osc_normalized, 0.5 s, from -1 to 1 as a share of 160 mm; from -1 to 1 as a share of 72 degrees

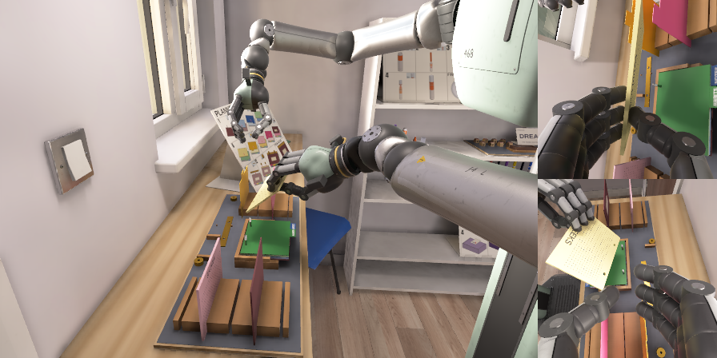R 582 -152 250, 1 71 -70, 100 -1 1, 16, tips 0 -18 145, 23 16 146, 0 16 147, -23 15 147. L 492 16 186, 71 -50 -49, -59 -4 -81, 0, tips 0 8 144, 23 -7 146, 0 -7 146, -23 -7 147. Base. Camera 473 642 455, 7 -92 -38, -100 -7 0

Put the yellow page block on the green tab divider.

[0.000, 0.000, 0.000, 0.000, 0.000, 0.000, 0.75, 0.000, 0.000, 0.000, 0.000, 0.000, 0.000, 0.000, 0.000, 0.000, 0.000, 0.000, 0.000, -0.097, -0.076, -0.285, 0.050, -0.236, 0.117, 1.00, 0.000, 0.000, 0.000, 0.000, 0.000, 0.000, 0.000, 0.006, -0.002, 0.000, 0.007, -0.004, 0.000, 0.000, 0.000]
